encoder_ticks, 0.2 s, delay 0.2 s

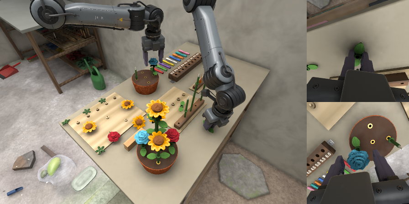R joints 1 11 -89 96 -14 -85 103, 37 76 155, 0 0 -100, 0 -100 0, 64. L joints 12 -6 1 45 16 -68 -12, 384 206 16, -21 0 -98, 3 -100 0, 17. Torso joints 722. Base. Camera 723 -150 601, -67 22 -71, 32 95 -2
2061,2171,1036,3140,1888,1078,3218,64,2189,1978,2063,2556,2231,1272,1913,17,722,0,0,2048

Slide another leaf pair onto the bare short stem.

2068,2165,1039,3127,1829,1087,3273,64,2199,1974,2072,2535,2241,1286,1898,11,739,0,0,2048
